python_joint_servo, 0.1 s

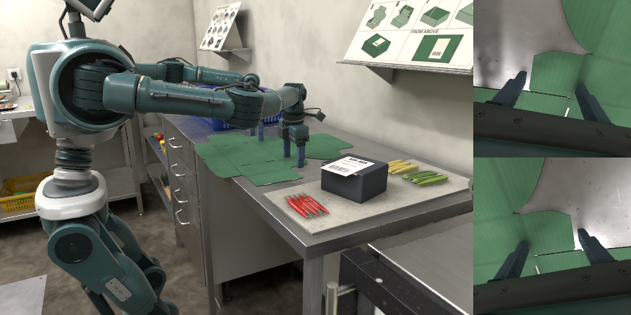R joints 78 17 -83 59 -101 82 -135, 593 -104 16, 5 7 -100, -5 -100 -8, 79. L joints 84 26 -94 56 -89 77 -154, 610 204 15, 4 -6 -100, -7 -100 6, 79. Torso joints 427. Base. Camera 34 -1045 402, 34 88 -33, 92 -38 -4
right.servo_j([1.359, 0.304, -1.443, 1.036, -1.755, 1.436, -2.365])
right.gripper.move(0.079)
left.servo_j([1.460, 0.457, -1.644, 0.978, -1.554, 1.351, -2.688])
left.gripper.move(0.079)
torso.move(0.427)
base.move(0.000, 0.000, 0.000)

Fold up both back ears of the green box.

right.servo_j([1.360, 0.273, -1.445, 1.011, -1.757, 1.431, -2.358])
left.servo_j([1.460, 0.436, -1.645, 0.977, -1.556, 1.350, -2.669])
